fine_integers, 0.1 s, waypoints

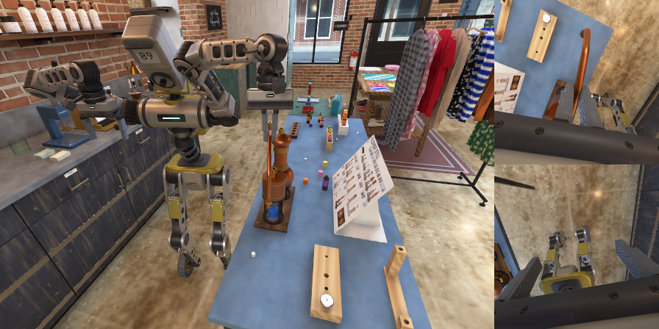R 315 -135 436, 0 0 -100, 0 -100 0, 110. L 405 414 487, 16 0 -99, 5 -100 0, 10. Base. Camera 985 447 751, -85 -14 -51, -14 99 -4
31488,-13458,43565,-31391,13,-8,11000,40465,41417,48747,-31298,-732,-2498,1037,0,0,0

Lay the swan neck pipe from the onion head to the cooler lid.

31471,-13520,43510,-31402,16,-13,11000,40428,41449,48767,-31319,-784,-2546,0,-6359,53,-330
